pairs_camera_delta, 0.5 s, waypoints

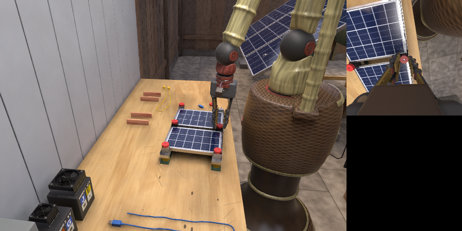R 188 29 995, 0 88 47, 95 15 -29, 24. Base. Camera 584, -1 -88 -47

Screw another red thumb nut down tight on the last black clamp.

position x=+0 y=+1 z=+0 rotation rx=+0.3 ry=+29.4 rz=+15.8 grip=+11 | base forward=+0 left=+0 turn_left=+0.0
